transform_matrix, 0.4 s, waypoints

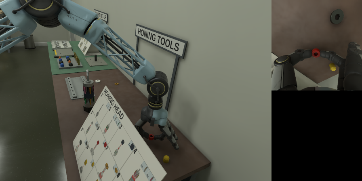R 575 -615 27, 1 -5 -100, 24 -97 5, 21, tips 0 -25 158, 30 108 170, 0 19 160, -30 113 166. Camera 15 -759 580, 80 36 -48, 45 -89 9
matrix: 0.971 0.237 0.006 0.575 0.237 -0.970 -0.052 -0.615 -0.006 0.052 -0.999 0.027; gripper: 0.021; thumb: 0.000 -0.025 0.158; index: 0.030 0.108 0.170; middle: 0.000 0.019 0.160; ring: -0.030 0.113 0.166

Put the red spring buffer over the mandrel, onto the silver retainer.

matrix: 0.968 0.249 -0.027 0.595 0.247 -0.967 -0.057 -0.566 -0.040 0.049 -0.998 0.083; gripper: 0.006; thumb: 0.000 -0.021 0.156; index: 0.030 0.103 0.172; middle: 0.000 0.012 0.156; ring: -0.030 0.101 0.174
